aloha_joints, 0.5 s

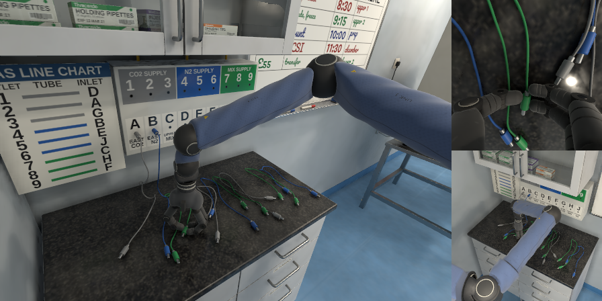R joints 104 27 -124 89 -61 15 -59, 839 -158 2, -3 6 -100, -85 -52 0, 10, tips 0 -18 158, 15 12 159, -15 15 160. Torso joints 684. Base. Camera 412 258 644, 50 -73 -47, -80 -59 7
[1.813, 0.469, -2.156, 1.562, -1.062, 0.266, -1.028, 0.06, 0.000, -0.018, 0.158, 0.015, 0.012, 0.159, -0.015, 0.015, 0.160, 0.684, 0.000, 0.000, 0.000]

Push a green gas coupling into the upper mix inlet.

[1.824, 0.473, -2.150, 1.569, -1.071, 0.274, -1.028, 0.00, 0.000, 0.000, 0.148, 0.015, -0.002, 0.152, -0.015, -0.001, 0.152, 0.684, 0.000, 0.000, 0.000]
